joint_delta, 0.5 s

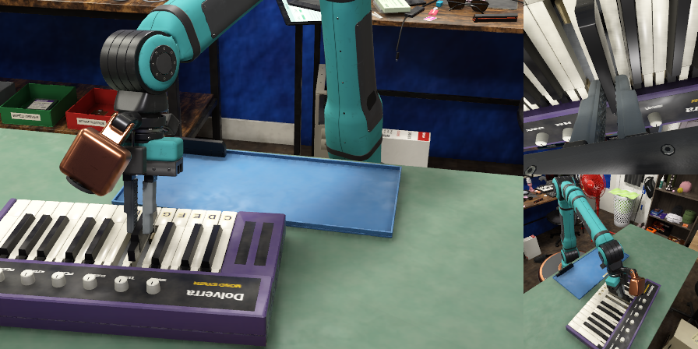R joints 14 6 97 10 60 -31, 770 -137 84, 32 8 -94, -24 97 0, 11. Camera 1556 345 660, -82 -31 -48, -35 94 -1

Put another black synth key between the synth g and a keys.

R499504516500476497489
